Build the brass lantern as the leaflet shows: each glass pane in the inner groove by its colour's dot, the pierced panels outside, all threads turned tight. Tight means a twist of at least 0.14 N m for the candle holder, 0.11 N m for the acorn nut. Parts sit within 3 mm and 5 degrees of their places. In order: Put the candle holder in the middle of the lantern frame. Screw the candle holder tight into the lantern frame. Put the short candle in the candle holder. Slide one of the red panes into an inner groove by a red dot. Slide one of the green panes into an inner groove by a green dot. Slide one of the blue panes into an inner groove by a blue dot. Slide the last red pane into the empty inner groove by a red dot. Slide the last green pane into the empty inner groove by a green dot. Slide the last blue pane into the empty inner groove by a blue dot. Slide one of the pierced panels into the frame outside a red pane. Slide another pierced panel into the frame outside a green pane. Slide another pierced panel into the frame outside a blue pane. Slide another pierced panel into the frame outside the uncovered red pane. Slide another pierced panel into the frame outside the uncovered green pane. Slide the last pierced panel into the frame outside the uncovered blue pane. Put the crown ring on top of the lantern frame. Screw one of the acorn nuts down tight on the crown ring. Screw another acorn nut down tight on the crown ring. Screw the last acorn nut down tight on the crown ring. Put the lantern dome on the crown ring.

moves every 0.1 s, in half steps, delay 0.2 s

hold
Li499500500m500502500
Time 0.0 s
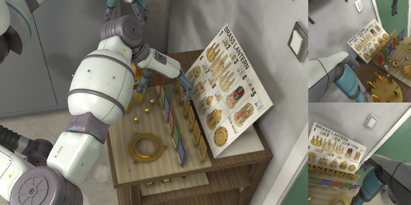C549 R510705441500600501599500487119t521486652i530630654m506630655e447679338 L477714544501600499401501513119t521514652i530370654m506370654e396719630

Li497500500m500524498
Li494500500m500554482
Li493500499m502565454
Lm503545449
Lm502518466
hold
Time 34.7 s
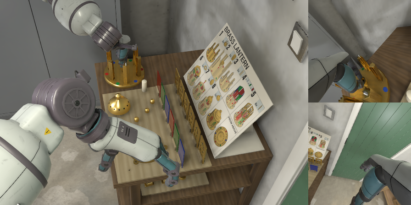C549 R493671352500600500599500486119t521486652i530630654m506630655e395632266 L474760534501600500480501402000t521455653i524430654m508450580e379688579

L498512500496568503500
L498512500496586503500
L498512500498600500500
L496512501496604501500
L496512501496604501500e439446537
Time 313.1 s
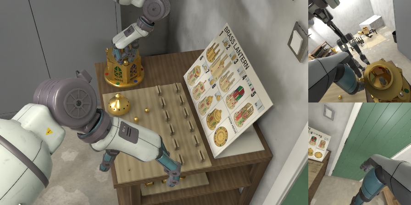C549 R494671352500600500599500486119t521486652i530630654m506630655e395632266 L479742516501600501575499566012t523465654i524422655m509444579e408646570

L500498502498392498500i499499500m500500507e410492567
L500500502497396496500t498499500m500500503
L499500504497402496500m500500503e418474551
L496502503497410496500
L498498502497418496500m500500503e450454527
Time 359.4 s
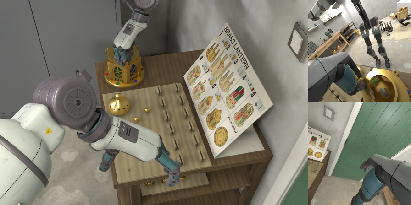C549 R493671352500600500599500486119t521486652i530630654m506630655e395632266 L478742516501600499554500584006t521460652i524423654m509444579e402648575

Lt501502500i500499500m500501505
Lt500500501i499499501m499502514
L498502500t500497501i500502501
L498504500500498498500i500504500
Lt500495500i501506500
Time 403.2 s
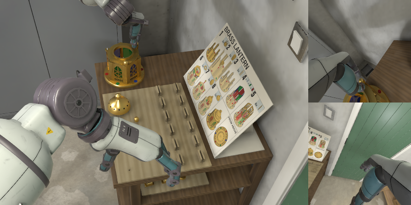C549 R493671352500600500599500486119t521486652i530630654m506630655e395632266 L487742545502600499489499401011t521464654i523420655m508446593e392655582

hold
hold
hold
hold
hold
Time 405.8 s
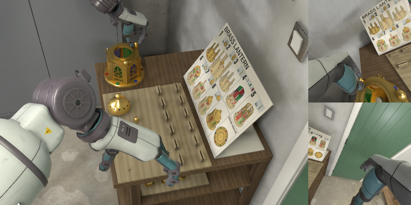C549 R493671352500600500599500486119t521486652i530630654m506630655e395632266 L488743545500600501404500474002t521458653i524426654m508445583e369646594

L500500500496554499500m500499498e504458499
L500500500496548499500
L500498502498544500500
L500500502498542500500
L502500502498540500500e511498496
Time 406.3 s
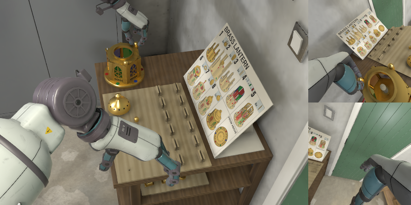C549 R493671352500600500599500486119t521486652i530630654m506630655e395632266 L488742545501600500404501528003t521458652i524425654m509444579e369638594

L502500500498540500500
L502498500500544500500
L502500500500548500500
L500500500498556502500e519542491
L500498500498564502500
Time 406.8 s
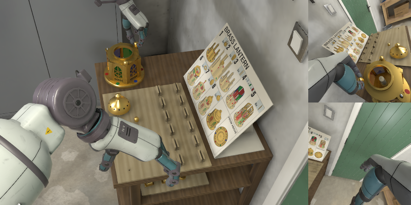C549 R493671352500600500599500486119t521486652i530630654m506630655e395632266 L488742545502600500426501567003t522458652i524425654m509444579e371644593

L502500500498574502500
L502500498498584502500e567530466
L502500498500594502500
L502500498500602502500e596516443
L500500498500604502500
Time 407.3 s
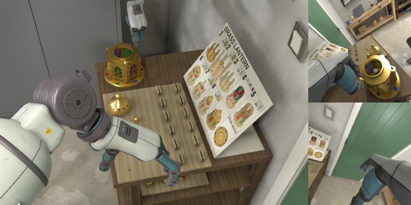C549 R493671352500600500599500486119t521486652i530630654m506630655e395632266 L488742545502600499481501598003t521458652i524425654m509444579e385653586

L500500498503606504500t502489497m500500499e597500430
L500500498505608503500
L500498498505610503500e580488435
L498498498505608503500
L498498498505608503500e551478455
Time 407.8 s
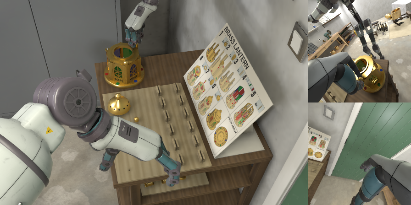C549 R493671352500600500599500486119t521486652i530630654m506630655e395632266 L488743544503600498579499561003t522458653i524425654m509444578e407654570

L500498498505596503500
L498498500504562501500
L498498500504534501500
L498500500504524501500
L500500500502518502500e505488495
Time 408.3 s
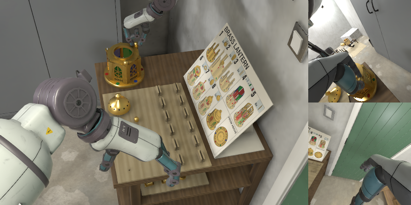C549 R493671352500600500599500486119t521486652i530630654m506630655e395632266 L487743544501600498600498495003t522458653i524426654m509444578e414650564

hold
L500500500502502500500
hold
L498498500500500500500
Lt501493498i501507498
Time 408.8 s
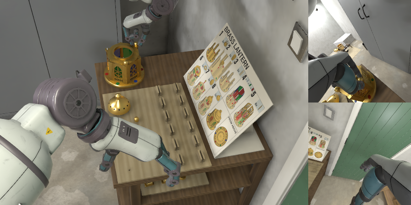C549 R493671352500600500599500486119t521486652i530630654m506630655e395632266 L488743544501600499599499486003t522458653i524426654m509444578e415648563

L500498500500498500500t500499500i500501500
L498498500500492500500t500501500i500499500
L498496500500486500500
L500496500500474500500i500499500
L500498502500456500500t501500500i500498500
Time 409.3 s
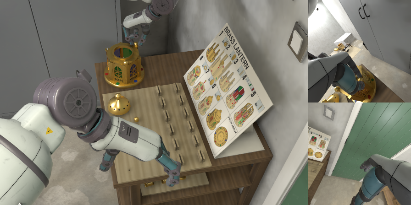C549 R493671352500600500599500486119t521486652i530630654m506630655e395632266 L487742544501600499600499492006t521461653i524425654m509444578e415649564

L500500502500438500500t500502500e488514510
L500500502498416500500i500499500
L500500502498398500500e461518535
L498502502498392500500t500502500i499499500m500501506
L500498502498392498500i499498500e429508561
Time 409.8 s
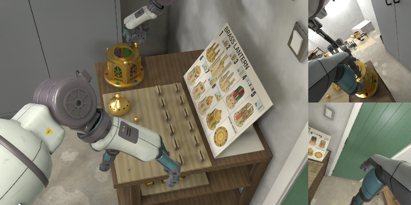C549 R494671352500600500599500486119t521486652i530630654m506630655e395632266 L488742544501600500588499547008t522462653i524423654m509444578e410653568

L500498502498392498500m500501510
L500500502498392498500e404498568
L498498502497392496500i500499500m500499505
L498496502497396496500m500500503e397482561
L498498500497404494500m500500503
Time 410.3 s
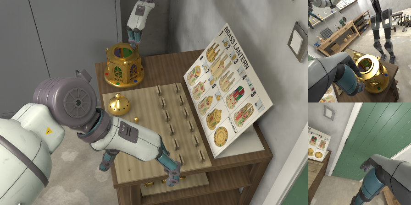C549 R493671352500600500599500486119t521486652i530630654m506630655e395632266 L488742545499600501506499600010t522464653i523421654m509446589e388653585

L500498500497412494500e425468537
L498498500497424496500
L500498500497434496500
L498502498499444496500e477456510
L498500498500454498500
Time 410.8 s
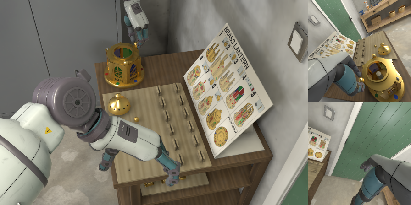C549 R493671352500600500599500486119t521486652i530630654m506630655e395632266 L488741545499600500431500572010t522464653i523420654m509446592e371644593

L500496500500460498500
L498500500502462498500e498472500
L500500498502460498500e490496504
L498500498500460500500
L498500500500460500500
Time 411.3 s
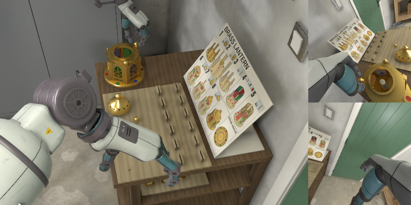C549 R493671352500600500599500486119t521486652i530630654m506630655e395632266 L488741545501600499407501537010t522464653i523420654m509446592e369636594

L500498500502454500500
L500502498502446500500
L502500498502438500500
L502500500502426500500
L500500500502414500500e540526483
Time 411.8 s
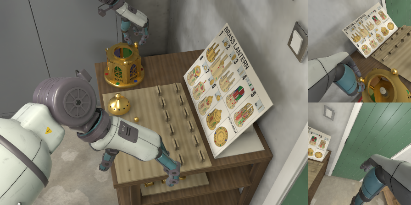C549 R493671352500600500599500486119t521486652i530630654m506630655e395632266 L487742545500600498401500487010t522464653i523420654m509446592e368643594

L500500498502406500500
L501500496502400500500e579522464
L499504496503396504500
L499500496503406504500e585522453
L499500496503426504500
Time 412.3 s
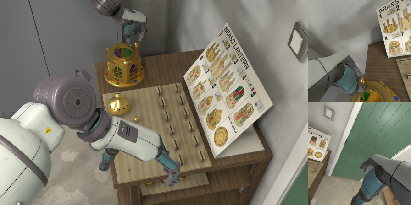C549 R493671352500600500599500486119t521486652i530630654m506630655e395632266 L487742545502600497440499420010t522463653i523420654m509446592e383650587

L498502498503444504500
L498506498503454506500
L498506498503468506500e532508476
L500504498501484504500
L500500498500496502500
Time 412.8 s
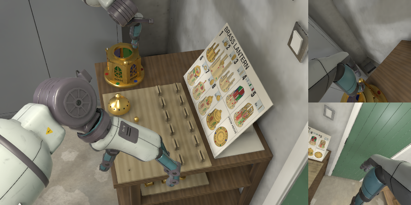C549 R493671352500600500599500486119t521486652i530630654m506630655e395632266 L487742545502600499496499400010t522463653i523420654m509446592e395655580

hold
hold
hold
L500502500i500499500
L502504500502504500500t500496500i500503500
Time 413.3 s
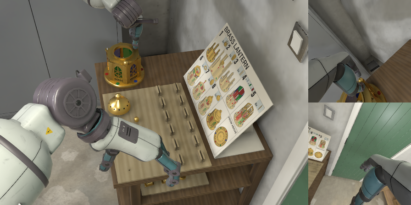C549 R493671352500600500599500486119t521486652i530630654m506630655e395632266 L487742545501600499500499400010t522463653i523420654m509446592e396654579

L502502500502508500500
L500500498500514500500t500496500
L498498500500526500500t499501500i500503500
L498500500500538500500
L500500502498554500500t500502500i501503500e462480529
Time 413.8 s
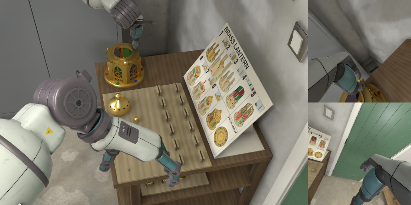C549 R494671352500600500599500486119t521486652i530630654m506630655e395632266 L487743545501600500488500401006t522460653i524423654m509446592e394654580

L500500502498570500500t501500500i500499500
L500500500498586500500t501494499i501504499m500500499e428476543
L498498500498600498500t500489497i501509497m500500496
L498500500498604498500t501486496i502512496e416476541
L498500502498600498500t500487496m500500496
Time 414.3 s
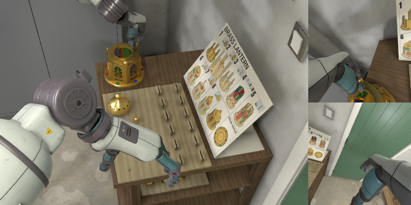C549 R494671352500600500599500486119t521486652i530630654m506630655e395632266 L488743545499600500433499426004t522460653i524425654m509446592e379648590

L498498502496588499500m500500496e447472521
L500500502496578499500t500489497m500500496
L500500502496566499500i501512496m500500496e485468507
L500500502496552499500m500500496e504458499
L500498502496546499500
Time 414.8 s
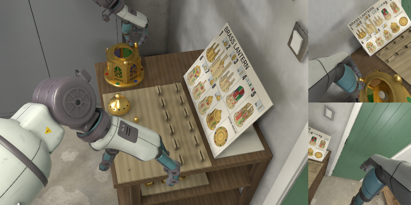C549 R493671352500600500599500486119t521486652i530630654m506630655e395632266 L488743545500600501400500506002t523458652i524426654m509446584e369640594

L500498502498544500500m500500497
L501500504498540500500
L502498502498538500500m500499498e496526503
L502498502498540500500
L502500502498546500500
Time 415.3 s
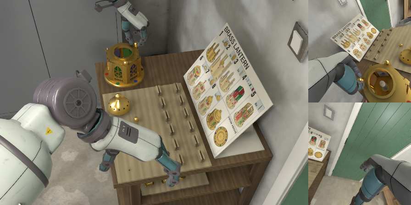C549 R493671352500600500599500486119t521486652i530630654m506630655e395632266 L488742545501600500409501541002t523458653i524426654m509445580e371637593

L502498502498550500500
L502498502498554500500
L502500502498562500500e530538485
L502500500500572500500
L504498499500584502500
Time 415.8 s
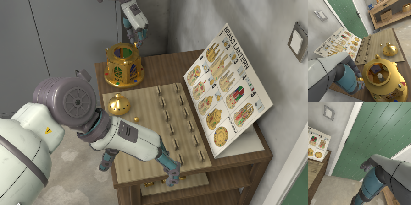C549 R493671352500600500599500486119t521486652i530630654m506630655e395632266 L488743545501600500442500582003t523458653i524425654m509445579e373649592

L504500499498594502500e583526455
L504500499498600502500
L502498498500604502500e600508436
L502498498503606504500
L501498496503608504500e595496429
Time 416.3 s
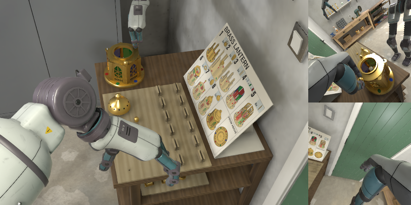C549 R493671352500600500599500486119t521486652i530630654m506630655e395632266 L488743545502600499517500599003t523458653i524425654m509445579e394655580

L501500496503608504500
L501498496505610503500e569484443
L499498496505610503500
L499498496503598504500e537476467
L500498498502566502500
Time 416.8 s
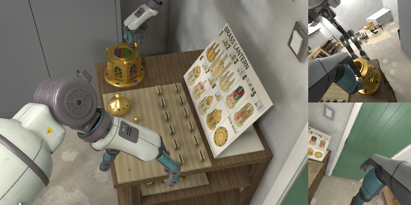C549 R493671352500600500599500486119t521486652i530630654m506630655e395632266 L488743544502600499593498537003t523458653i524425654m509445579e412653566

L500498498502538502500
L500498498502526502500
L500498498502520502500
L500498498502512500500
Lt499492498i501509498m500499499
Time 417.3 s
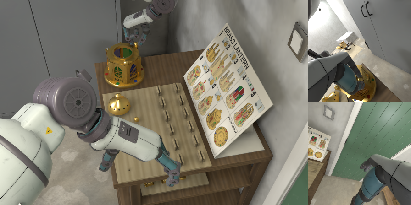C549 R493671352500600500599500486119t521486652i530630654m506630655e395632266 L488743544501600499599499489003t523458653i524426654m509445579e415650564

Lt499496499i501504499
hold
Lt499497499i500503499
L498500498500496502500t500499500i500501500
L498498498500492502500t500500499i499500500
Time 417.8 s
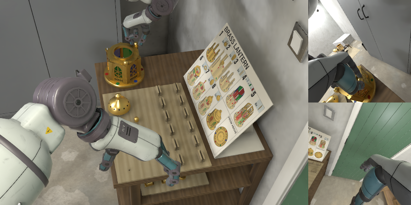C549 R493671352500600500599500486119t521486652i530630654m506630655e395632266 L488743544501600500599499486005t522459653i524425654m509444578e415649564

L500496498500486500500t500500499i500499500
L500494500500476500500e498498500
L500496502500460500500t500501500i500499500
L500498502500440498500t500502501i500498500
L500504500500418498500t500503501i500498500m500502504e476520523
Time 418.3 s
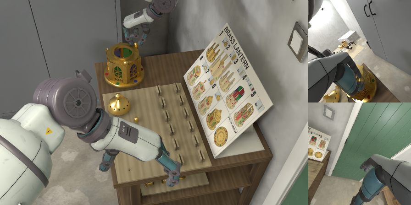C549 R493671352500600500599500486119t521486652i530630654m506630655e395632266 L488742544501600500600499506006t522460652i524424654m509444578e415650564

L500502502498400498500t499502500i499497500m500501504
L501500504498392498500m500500507e445514548
L499500504498392498500t499501500m500500504
L500498502498392498500m500503506e418504565
L498500502498392498500m500502505
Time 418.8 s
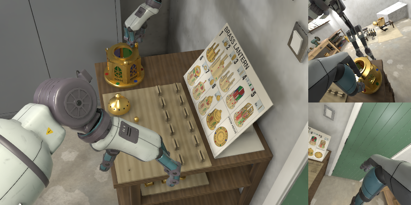C549 R494671352500600500599500486119t521486652i530630654m506630655e395632266 L488742544500600502556499583010t521463653i523421654m509445585e403654574

L500498502497392496500m500500506e398490567
L498498502497396494500
L498496502497404494500e407476551
L498500500497412496500
L500496500499424496500
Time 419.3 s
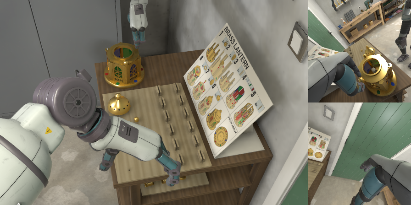C549 R493671352500600500599500486119t521486652i530630654m506630655e395632266 L488742545499600501455499589010t521464653i523420654m509446592e379651589

L498498498499434494500e457460522
L498500498499442496500
L498500500499450496500
L500498500501456496500
L498498500502460498500e494474501
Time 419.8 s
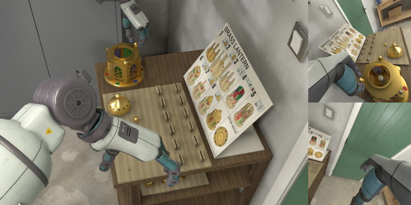C549 R493671352500600500599500486119t521486652i530630654m506630655e395632266 L488742545500600500416500554010t521464653i523420654m509446592e370640594

L498500498500460500500m500499501e487502504
L500500498500458500500
L500502498500456500500
L502498500502450498500
L500500500502444500500
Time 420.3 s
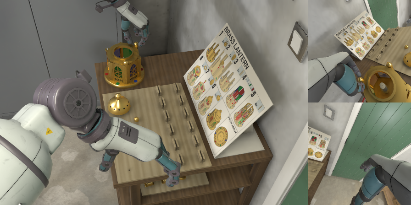C549 R493671352500600500599500486119t521486652i530630654m506630655e395632266 L488742545500600499401500517011t521464653i523420654m509445593e368640595

L500500500502434500500
L500500500502422500500
L500500498504412499500e547526480
L499500496504404499500
L499500496504398499500e583522461
